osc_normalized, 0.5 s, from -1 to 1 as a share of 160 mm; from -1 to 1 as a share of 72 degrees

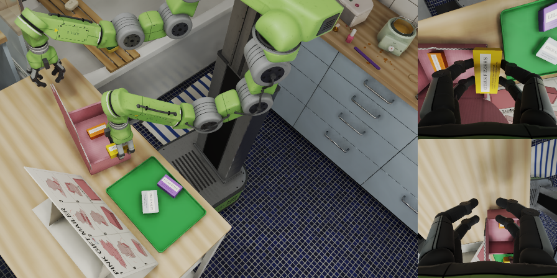R 568 -310 1018, 0 0 -100, -100 8 1, 31, tips 18 -23 146, 18 23 146, -18 24 147, -18 -24 146. L 476 31 957, 0 1 -100, 10 100 1, 40, tips 18 27 147, 18 -28 146, -18 -28 146, -18 27 146. Base. Camera 778 657 2157, -41 -35 -84, -80 58 15

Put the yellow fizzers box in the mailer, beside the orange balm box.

[0.001, -0.005, -0.002, 0.000, 0.000, 0.000, 0.52, 0.000, 0.000, 0.000, 0.000, 0.000, 0.000, 0.000, 0.000, 0.000, 0.000, 0.000, 0.000, 0.101, -0.480, 0.002, 0.001, 0.000, 0.010, 0.60, 0.000, 0.000, 0.000, 0.000, 0.000, 0.000, 0.000, 0.000, 0.000, 0.000, 0.000, 0.000, 0.000, 0.000, 0.000]
